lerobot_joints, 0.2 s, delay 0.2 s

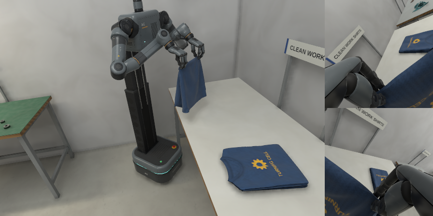R joints 21 47 -50 144 7 -97 71, 438 -98 1242, 10 1 -100, 100 -2 10, 3, tips 18 34 124, 24 53 126, 6 53 125, -13 48 121. L joints 12 38 -42 142 2 -96 56, 447 104 1241, 11 0 -99, -99 3 -11, 5, tips 14 -32 124, 24 -53 126, 6 -54 125, -13 -50 122. Torso joints 941. Base. Camera 1068 -1135 1655, -54 67 -51, 81 58 -11
{"right_j1.pos": 21.0, "right_j2.pos": 47.0, "right_j3.pos": -50.2, "right_j4.pos": 144.3, "right_j5.pos": 6.7, "right_j6.pos": -96.8, "right_j7.pos": 70.6, "right_grip.pos": 3, "right_thumb_x.pos": 17.8, "right_thumb_y.pos": 34.0, "right_thumb_z.pos": 123.9, "right_index_x.pos": 24.0, "right_index_y.pos": 53.4, "right_index_z.pos": 125.8, "right_middle_x.pos": 5.6, "right_middle_y.pos": 52.8, "right_middle_z.pos": 124.8, "right_ring_x.pos": -12.6, "right_ring_y.pos": 47.9, "right_ring_z.pos": 121.4, "left_j1.pos": 12.4, "left_j2.pos": 37.6, "left_j3.pos": -42.4, "left_j4.pos": 142.2, "left_j5.pos": 1.5, "left_j6.pos": -95.5, "left_j7.pos": 55.8, "left_grip.pos": 5, "left_thumb_x.pos": 13.7, "left_thumb_y.pos": -32.1, "left_thumb_z.pos": 124.3, "left_index_x.pos": 24.0, "left_index_y.pos": -53.0, "left_index_z.pos": 125.7, "left_middle_x.pos": 5.6, "left_middle_y.pos": -54.0, "left_middle_z.pos": 125.3, "left_ring_x.pos": -12.8, "left_ring_y.pos": -49.9, "left_ring_z.pos": 122.0, "t1.pos": 940.6, "forward.pos": 0.0, "left.pos": 0.0, "turn_left.pos": 0.0}

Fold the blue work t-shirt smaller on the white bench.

{"right_j1.pos": 13.2, "right_j2.pos": 39.7, "right_j3.pos": -44.6, "right_j4.pos": 143.6, "right_j5.pos": 1.2, "right_j6.pos": -96.8, "right_j7.pos": 60.6, "right_grip.pos": 0, "right_thumb_x.pos": 19.4, "right_thumb_y.pos": 55.0, "right_thumb_z.pos": 116.4, "right_index_x.pos": 23.0, "right_index_y.pos": 40.2, "right_index_z.pos": 119.7, "right_middle_x.pos": 5.6, "right_middle_y.pos": 46.5, "right_middle_z.pos": 121.6, "right_ring_x.pos": -12.1, "right_ring_y.pos": 47.1, "right_ring_z.pos": 121.0, "left_j1.pos": 13.1, "left_j2.pos": 36.4, "left_j3.pos": -44.6, "left_j4.pos": 142.2, "left_j5.pos": -0.7, "left_j6.pos": -97.7, "left_j7.pos": 57.7, "left_grip.pos": 0, "left_thumb_x.pos": 19.4, "left_thumb_y.pos": -54.6, "left_thumb_z.pos": 116.4, "left_index_x.pos": 23.0, "left_index_y.pos": -40.3, "left_index_z.pos": 120.3, "left_middle_x.pos": 5.6, "left_middle_y.pos": -46.7, "left_middle_z.pos": 121.7, "left_ring_x.pos": -12.2, "left_ring_y.pos": -48.1, "left_ring_z.pos": 120.4, "t1.pos": 941.0, "forward.pos": 0.0, "left.pos": 0.0, "turn_left.pos": 0.0}
